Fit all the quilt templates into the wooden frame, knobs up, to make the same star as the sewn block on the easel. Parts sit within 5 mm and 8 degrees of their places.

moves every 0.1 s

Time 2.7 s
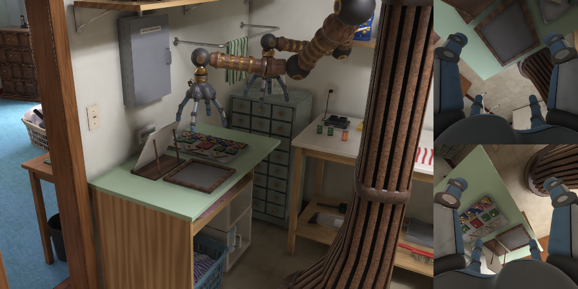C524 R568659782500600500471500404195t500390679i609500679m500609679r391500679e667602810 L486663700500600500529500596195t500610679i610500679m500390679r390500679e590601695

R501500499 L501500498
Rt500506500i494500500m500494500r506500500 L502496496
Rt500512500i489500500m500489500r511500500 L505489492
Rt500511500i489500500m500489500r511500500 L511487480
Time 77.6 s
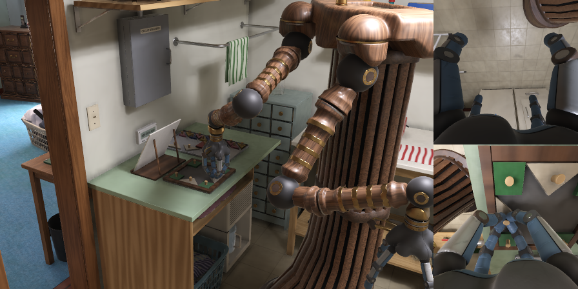C524 R504732702500600500472500596009t500487678i515500678m500516678r486500678e531615614 L637706493500600500477500597195t500610679i610500679m500390679r390500679e558670551

hold
R500501501t500505497i492500496m499492496r508499496
R500500501t500502499i497500499m500497499r503500499
Rt500499500i501500500m500501500r499500500
R501499501t500499500i501500500m500501500r499500500
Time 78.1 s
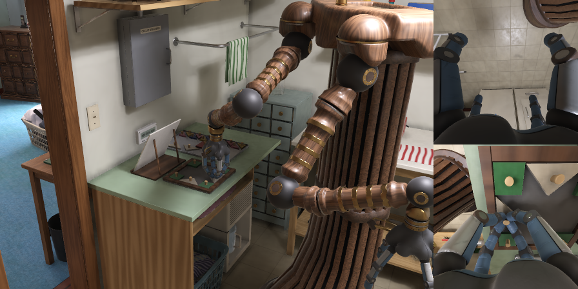C524 R503731702500600500472500596011t500486679i516500679m500517679r485500679e531615614 L637706493500600500477500597195t500610679i610500679m500390679r390500679e558670551

Rt500498499i502500499m500502499r498500499
Rt500498500i502500500m500502500r498500500
Rt500493500i506500500m500506500r494500500
R501499501t500491500i509500500m500508500r491500500
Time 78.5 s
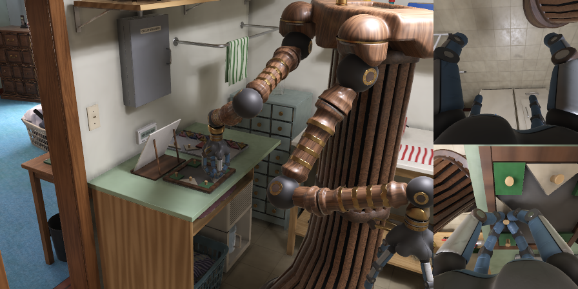C524 R503731702500600500472500596018t500483678i519500678m500520678r482500678e531615613 L637706493500600500477500597195t500610679i610500679m500390679r390500679e558670551

R501494501t500493500i506500500m500506500
R500489502m500503501
R499485506500498500500i501500501r498500501
R497485513500494500500
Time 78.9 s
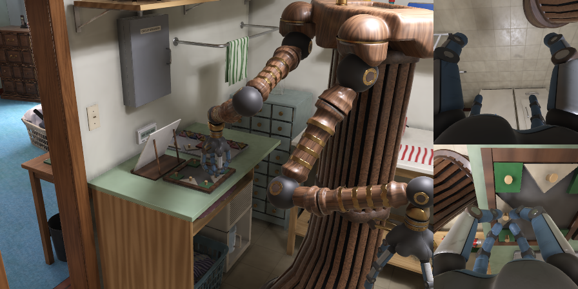C524 R503726703500600500471500596030t500476678i525500678m500526679r475500678e531613613 L637706493500600500477500597195t500610679i610500679m500390679r390500679e558670551

R491490529500486500500
R485497545500479500500e477531530
R481501557500474500500e472540541
R479502563500471500500e473544548
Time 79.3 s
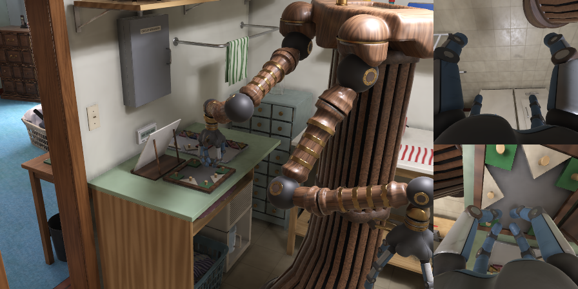C524 R497723720500600500445500583030t500476678i525500679m500525679r475500679e523625624 L637706493500600500477500597195t500610679i610500679m500390679r390500679e558670551

R479501564500470500500
R479501563500470501500
R478501563500470501500e480535557
R477501563500470501500e481529559
